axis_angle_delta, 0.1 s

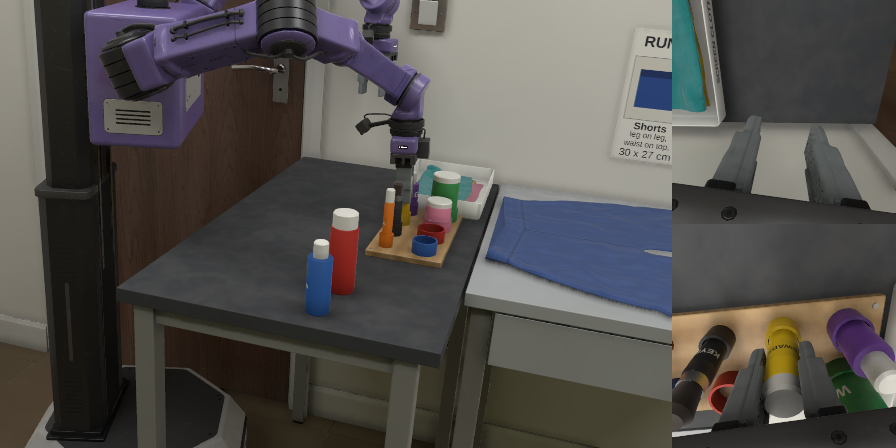R 567 -130 73, 7 -1 -100, 23 97 0, 27. L 518 244 212, 0 0 -100, -88 47 0, 40. Base. Camera 368 -1539 517, 5 94 -34, 100 -2 7

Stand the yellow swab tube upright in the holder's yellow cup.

right position: 0.0 0.0 -0.7; gripper: 2.4
left position: 0.0 0.0 0.0
base: 0.0 0.0 0.0
